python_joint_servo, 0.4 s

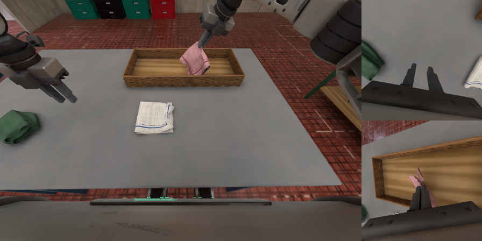R joints 95 16 -90 44 -73 71 -165, 653 -86 933, 24 40 -88, 23 -91 -35, 2. L joints 108 77 -104 111 95 -92 34, 385 367 892, 0 0 -100, 2 -100 0, 29. Torso joints 311. Base. Head 0 56. Camera 111 0 1172, 56 0 -83, 0 -100 0
right.servo_j([1.664, 0.282, -1.565, 0.767, -1.274, 1.242, -2.874])
right.gripper.move(0.002)
left.servo_j([1.889, 1.343, -1.811, 1.930, 1.663, -1.612, 0.598])
left.gripper.move(0.029)
torso.move(0.311)
base.move(0.000, 0.000, 0.000)
head.move(0.000, 0.977)

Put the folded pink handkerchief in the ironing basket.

right.servo_j([1.565, 0.385, -1.565, 0.759, -1.301, 1.129, -2.917])
right.gripper.move(0.000)
head.move(0.000, 0.975)
